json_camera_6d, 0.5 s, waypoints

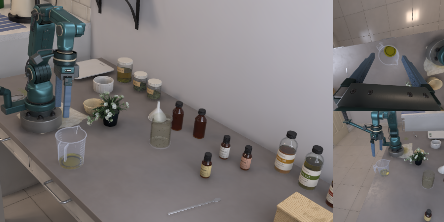R -312 -9 1245, -13 93 33, -47 -35 81, 80. Camera 1562, 9 -88 -46
{"arm": {"position": [-0.312, -0.009, 1.245], "rotation": [-0.875, 0.047, -0.483, -0.466, -0.352, 0.811], "gripper": 0.080}}

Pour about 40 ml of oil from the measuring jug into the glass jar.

{"arm": {"position": [-0.305, 0.046, 1.231], "rotation": [-0.385, 0.183, -0.905, -0.912, -0.229, 0.341], "gripper": 0.080}}
